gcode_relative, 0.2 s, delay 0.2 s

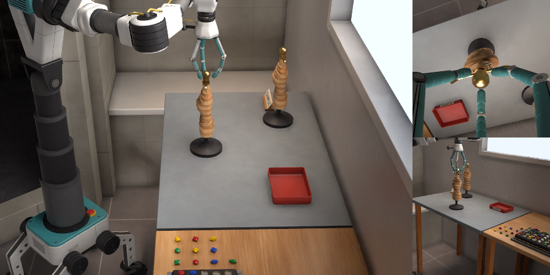R 357 -484 318, 0 0 -100, 100 -5 0, 40, tips 0 -26 199, 23 13 200, -23 13 200. Base. Camera -1046 -1783 1285, 62 57 -54, 68 -73 0

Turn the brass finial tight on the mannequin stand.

G91 G1 X-0.2 Y0.1 Z-0.3 A0.1 B0.0 C22.5 S39.8
